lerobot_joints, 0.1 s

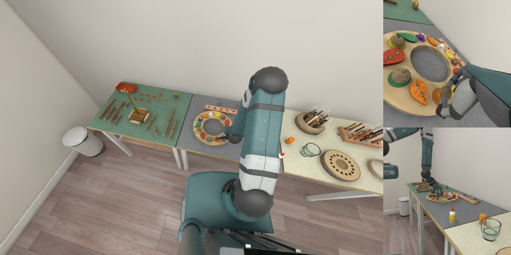R joints 5 50 134 -41 0, 468 -19 43, 0 0 -100, 100 -8 0, 15, tips 17 25 107, 18 66 108, 6 44 66. Torso joints 715. Base. Camera 9 178 873, 53 4 -85, 7 -100 0
{"j1.pos": 4.8, "j2.pos": 50.2, "j3.pos": 134.2, "j4.pos": -41.3, "j5.pos": -0.1, "grip.pos": 16, "thumb_x.pos": 17.3, "thumb_y.pos": 24.8, "thumb_z.pos": 107.2, "index_x.pos": 17.7, "index_y.pos": 66.4, "index_z.pos": 108.0, "middle_x.pos": 6.3, "middle_y.pos": 43.7, "middle_z.pos": 66.0, "t1.pos": 715.4, "forward.pos": 0.0, "left.pos": 0.0, "turn_left.pos": 0.0}

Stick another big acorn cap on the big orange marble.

{"j1.pos": 4.8, "j2.pos": 52.3, "j3.pos": 133.2, "j4.pos": -42.4, "j5.pos": -0.1, "grip.pos": 1, "thumb_x.pos": 17.3, "thumb_y.pos": 27.2, "thumb_z.pos": 105.0, "index_x.pos": 18.0, "index_y.pos": 62.1, "index_z.pos": 106.3, "middle_x.pos": 6.3, "middle_y.pos": 43.7, "middle_z.pos": 65.9, "t1.pos": 715.4, "forward.pos": 0.0, "left.pos": 0.0, "turn_left.pos": 0.0}
